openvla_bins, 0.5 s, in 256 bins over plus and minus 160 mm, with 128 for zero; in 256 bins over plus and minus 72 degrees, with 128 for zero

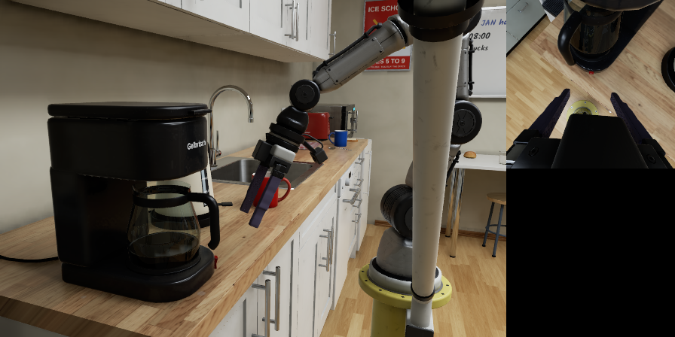R -5 84 747, -41 91 9, -21 -19 96, 80. Camera 339, 0 -98 -19

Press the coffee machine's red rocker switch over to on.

133 110 125 128 128 128 253
